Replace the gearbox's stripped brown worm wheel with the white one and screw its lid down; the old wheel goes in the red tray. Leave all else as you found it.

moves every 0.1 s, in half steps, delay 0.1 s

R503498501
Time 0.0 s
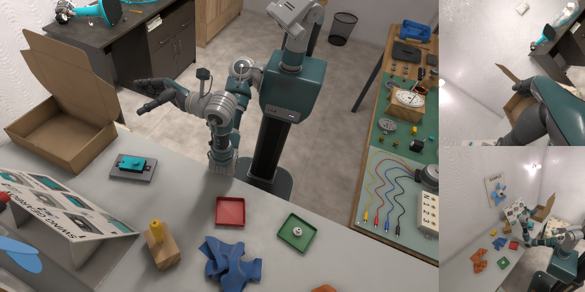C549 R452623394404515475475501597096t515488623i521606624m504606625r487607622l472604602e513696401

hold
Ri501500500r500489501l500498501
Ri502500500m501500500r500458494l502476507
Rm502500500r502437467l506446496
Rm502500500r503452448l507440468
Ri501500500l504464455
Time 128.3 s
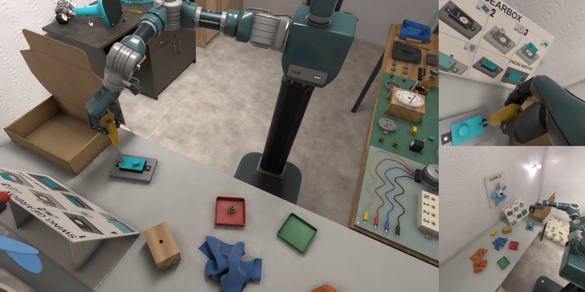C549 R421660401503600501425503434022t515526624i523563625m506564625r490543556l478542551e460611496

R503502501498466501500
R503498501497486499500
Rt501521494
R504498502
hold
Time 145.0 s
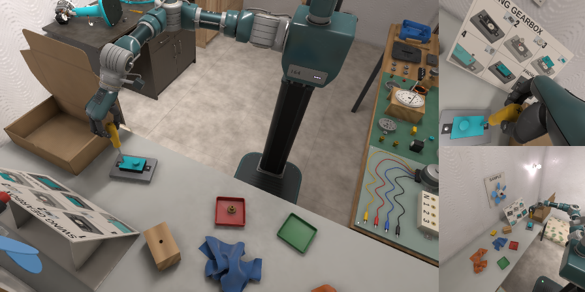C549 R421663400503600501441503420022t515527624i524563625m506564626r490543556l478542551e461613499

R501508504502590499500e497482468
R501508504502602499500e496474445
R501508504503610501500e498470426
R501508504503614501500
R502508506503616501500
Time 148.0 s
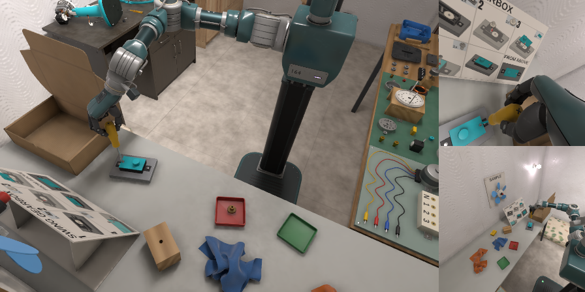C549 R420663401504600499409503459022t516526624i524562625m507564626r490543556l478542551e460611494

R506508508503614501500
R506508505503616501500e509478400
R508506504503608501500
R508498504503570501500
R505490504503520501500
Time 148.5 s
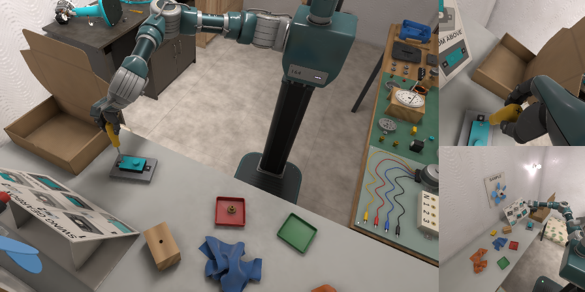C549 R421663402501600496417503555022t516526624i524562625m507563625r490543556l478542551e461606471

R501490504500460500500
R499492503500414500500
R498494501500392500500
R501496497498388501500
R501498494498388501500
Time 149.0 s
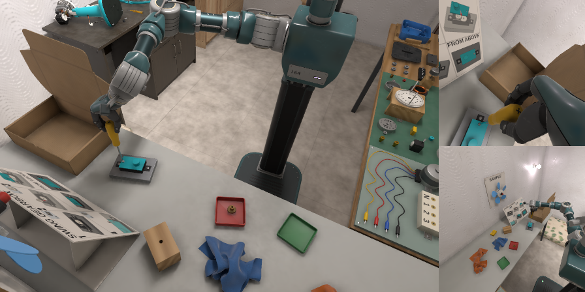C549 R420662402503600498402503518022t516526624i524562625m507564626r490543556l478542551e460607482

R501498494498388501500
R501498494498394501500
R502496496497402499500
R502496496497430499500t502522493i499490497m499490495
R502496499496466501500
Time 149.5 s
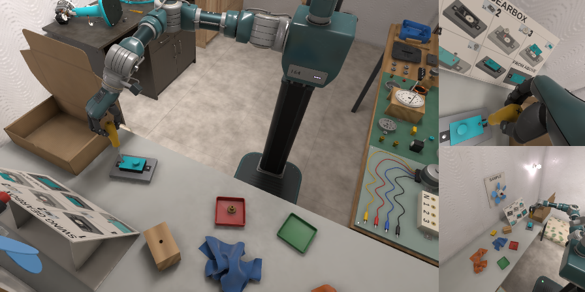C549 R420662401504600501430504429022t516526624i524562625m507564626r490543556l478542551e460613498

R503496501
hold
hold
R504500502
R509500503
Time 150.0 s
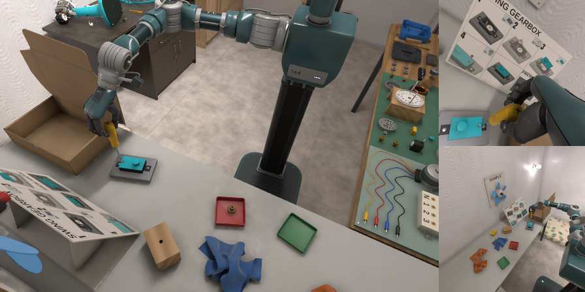C549 R420662400503600500441502419022t516527624i524563625m506564625r490543556l478542551e461614499

R511506502
R507510503
R503512501503524501500
R501504502503558501500e499486481
R504502502502584499500
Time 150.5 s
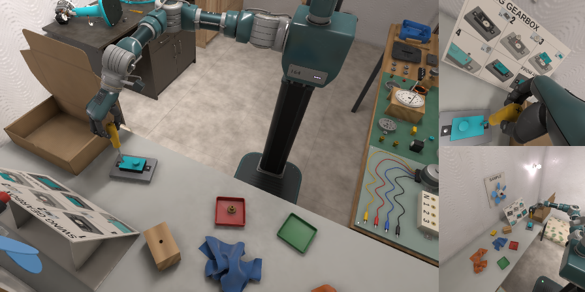C549 R421664401504600501432503427021t516527624i524563625m506564625r490543556l478542551e461614499

R502502503500600500500
R502502503501610502500
R503502505503614501500
R503502505503614501500e505472405
R503502505503614501500
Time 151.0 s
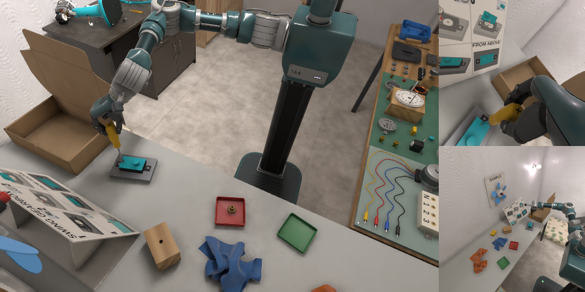C549 R421664401503600497401503511021t516527624i524563625m506564625r490543556l478542551e460609485

R505500504503604501500
R507492503503564501500
R505486504
R503486505500504500500
hold
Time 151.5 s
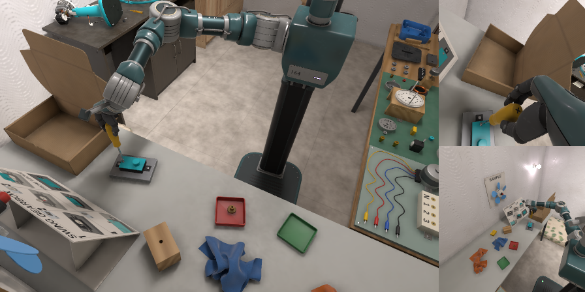C549 R421663402501600497424502565021t516527624i524563625m506564625r490543556l478542551e462605468

hold
hold
hold
R503496501500492500500
R502496499500454500500
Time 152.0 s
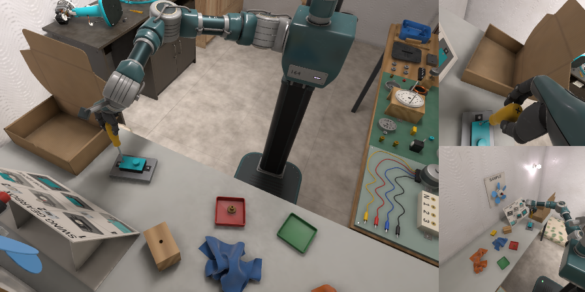C549 R421662402501600497424503564021t516527624i524563625m506564625r490543556l478542551e462605468

R501496497498414501500
R500498500498392501500
R502498499498386501500
R503498498498386501500
R505498497498388501500
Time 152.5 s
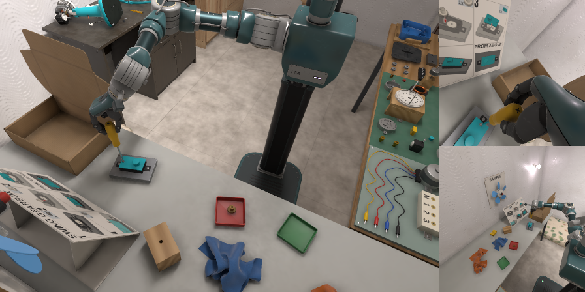C549 R421662401503600499401503487021t516527624i524563625m506564625r490543556l478542551e460609486

R506496498498394501500
R504496499498402501500
R503502501497430499500
R503512501497466499500
R503512501498514501500e502494499
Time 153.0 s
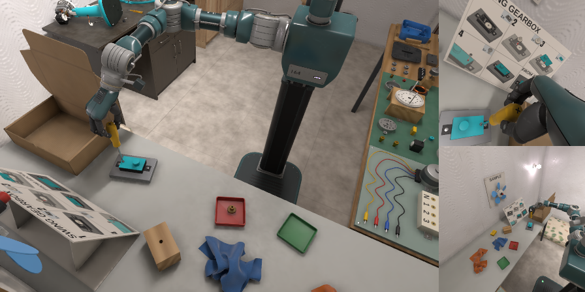C549 R421663400503600501440503420021t516527624i524563625m506564625r490543556l478542551e461614499

R502506503500558500500
R502502503500584500500i497489496m500490496
R499502503500600500500
R499502503500610500500
R501502504501614502500e500472411
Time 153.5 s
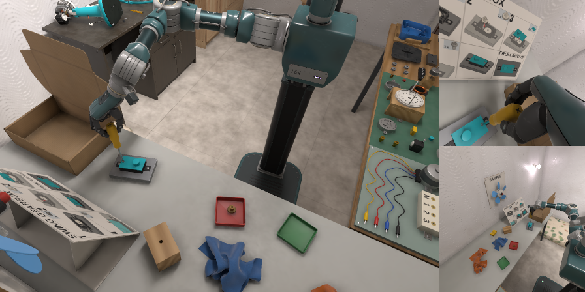C549 R421664401504600498405503470022t516527624i523563625m507564625r490543556l478542551e460611493

R502502503503614501500
R503500505503614501500
R505498504503604501500
R505492504503564501500
R504484502500514500500
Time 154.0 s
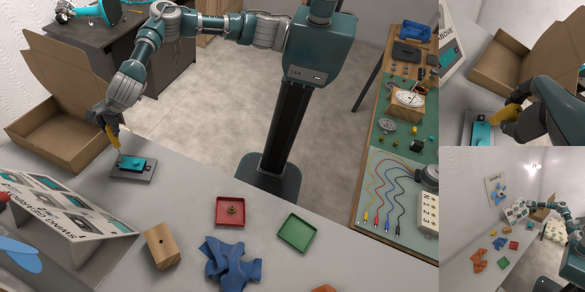C549 R421664401501600497421502561022t516527624i523563625m507564625r490543556l478542551e461606470

R502484503500454500500
R501492502500410500500
R503498501500390500500
R503498498498388501500e494520594
R505498497498388501500
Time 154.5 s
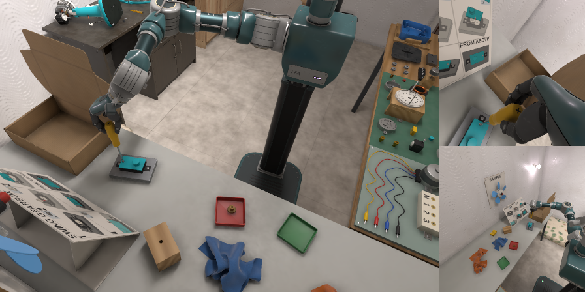C549 R421662401503600498400503506022t516527624i523563625m507564625r490543556l478542551e460608481

R505498497498388501500
R506498498498394501500
R504496499497402499500
R502496499497432499500
R502496499498470501500
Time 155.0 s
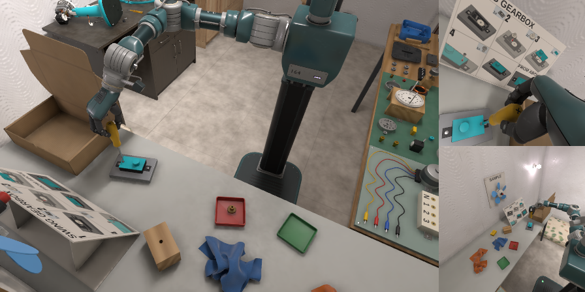C549 R421662401503600501436503423022t516527624i523563625m507564625r490543556l478542551e460613498

Rt501521494i499489497m499491497
hold
R502498503497500499500
R502504503
R501514504500502500500
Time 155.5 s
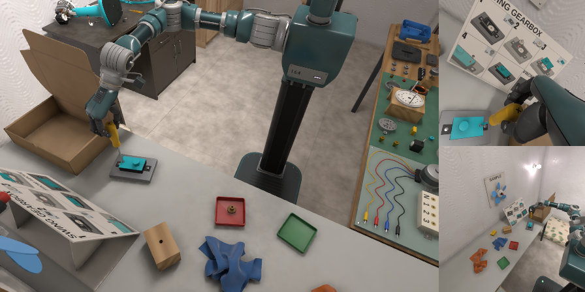C549 R421662400503600500441502419022t515527624i524563626m506564626r490543556l478542551e461614499

R502514503502526499500
R502504503502562499500
R502502503502586499500e497482468
R502502503500600500500
R502502503501610502500
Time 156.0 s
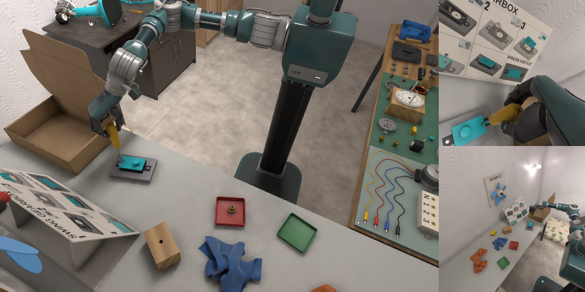C549 R421664401504600499411503454021t514527624i524563625m506564626r490543556l478542551e460612496

R502502503503614501500
R502502503503614501500
R505502504503614501500e511480396
R506498505503600501500
R505492504502560499500
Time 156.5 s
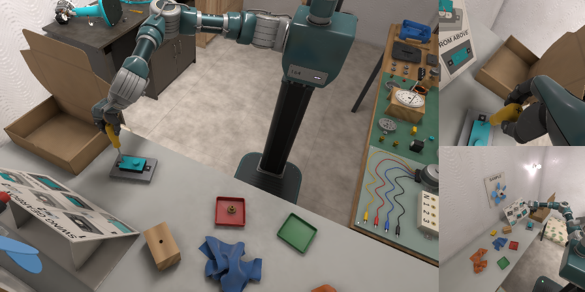C549 R421664401501600496414503551021t514527624i524563625m506564626r490543556l478542551e461606475

R504486502502508499500t504521493i498489496m500490496
R502486503500450500500
R504490502500408500500
R503496501500390500500
R502498496498386501500
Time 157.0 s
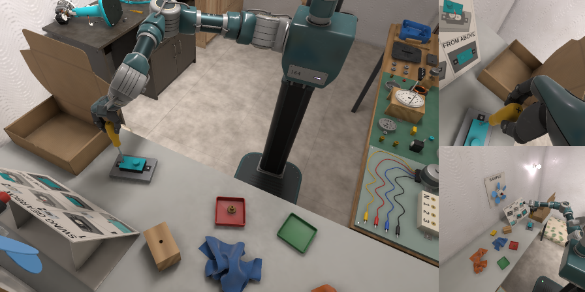C549 R421662402503600498403503525021t515527624i524563625m506564626r490543556l478542551e460606477

R502498496498386501500
R503496498498388501500
R504496499497396499500
R503498498496404501500e505510535
R503504498496436501500
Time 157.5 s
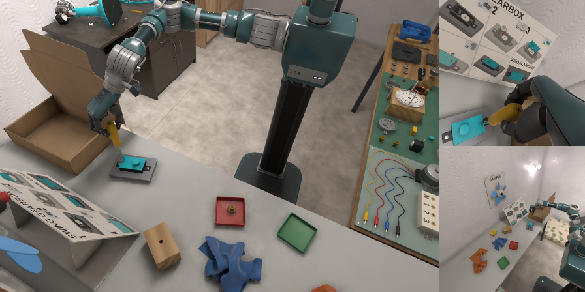C549 R421662401504600501426504433021t515527624i524563625m506564626r490543556l478542551e460613497

R502510499
R502512503500524500500
R502508503500564500500
R502508503500588500500
R501508504502602499500e496480447
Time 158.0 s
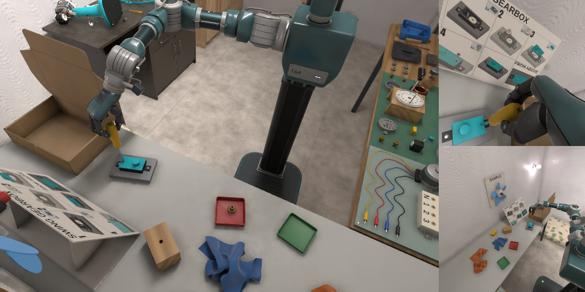C549 R421663401504600499420502440021t515527624i524563625m506564625r490543556l478542551e460613498

R501506504503612501500e497472425
R501506504503616501500
R503506505503614501500
R506506505503614501500
R506502505503598501500
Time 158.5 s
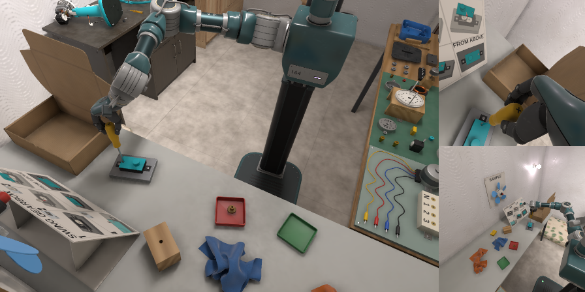C549 R421663401502600496406503534021t515527624i524563625m506564625r490543556l478542551e460607479

R505494504503556501500
R502490503e505490479
R502490503
hold
R506496501
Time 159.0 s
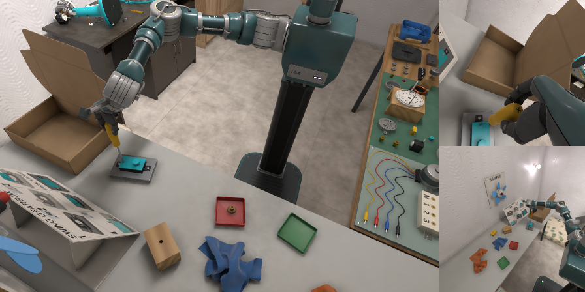C549 R421662402501600497424503564021t515527624i524563625m506564625r490543556l478542551e462605468

hold
R503498501500484500500
R498498501500442500500
R497498502500406500500
R498496501497390499500
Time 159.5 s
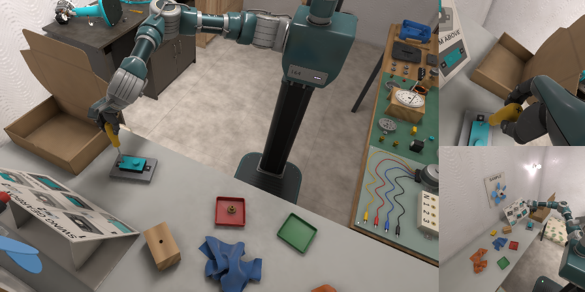C549 R421662401502600498409503541021t515527624i524563625m506564625r490543556l478542551e461605472

R501496497497386499500
R501498494498386501500
R503498493498390501500
R504496495498396501500
R505496497497406502500
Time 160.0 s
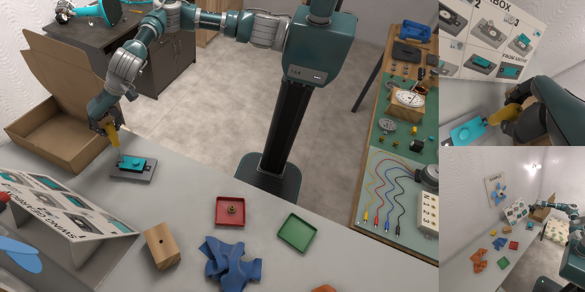C549 R420662401504600501416504445021t515527624i524563625m506564625r490543556l478542551e460611494

R504504499496440501500
R503512501497480499500
R501512502500528500500
R502504503500568500500e500488486
R503502505500590500500
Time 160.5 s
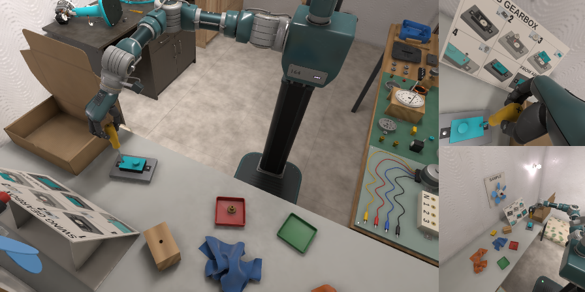C549 R420664400504600500429503429021t515527624i524563625m506564625r490543556l478542551e460614498

R502502506500604500500
R500502507502612499500t502520494i498488496m500490496
R502502506503614501500e502470414
R505502507503614501500
R506500508503614501500
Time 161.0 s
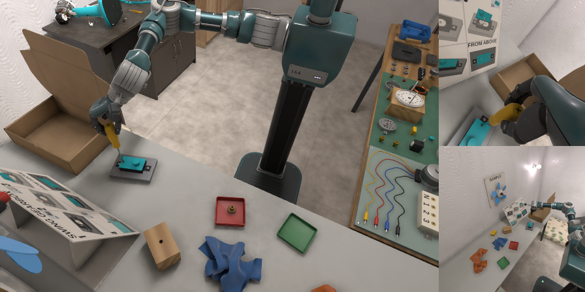C549 R420664401503600497402503517021t515527624i524563625m507564625r490543556l478542551e460608484

R507496507503594501500
R505488504503550501500
R504484502502496499500
R501486502500438500500
R500494500500402500500
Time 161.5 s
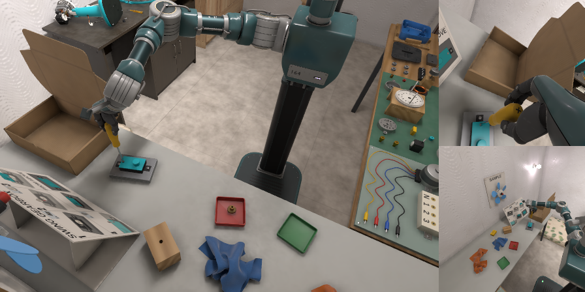C549 R421662402502600497417503556022t515527624i524563625m507564625r490543556l478542551e462605469

R501498497500390500500
R501498494498388501500
R503498493498386501500
R504498495497390499500
R505498497497396499500
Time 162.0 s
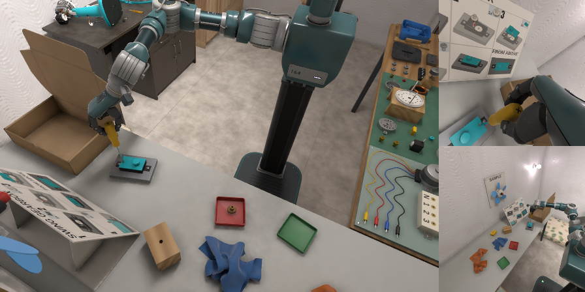C549 R420662401504600500408504460022t515527624i524563625m507564625r490543556l478542551e460610491

R505498497496408501500
R503504498497444502500
R502512499498486501500e502496503
R504510502500532500500
R502506506500568500500
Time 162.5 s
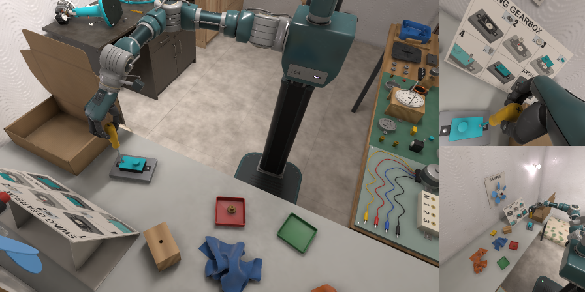C549 R420663400503600501437502422021t515527624i524563625m507564625r490543556l478542551e460613498

R500508507500592500500
R500508507502606499500
R502506506502612499500e498472422
R502506506502614499500
R503506508503616501500
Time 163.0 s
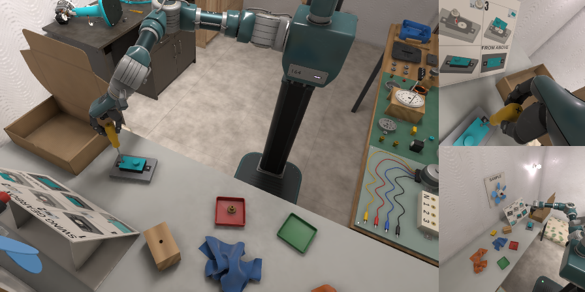C549 R420663401503600497400503498021t515527624i524563625m507564625r490543556l478542551e460609488

R506506508503616501500
R507502507503590501500
R506492505503546501500
R503488505502490499500
R501490502500434500500e491500554
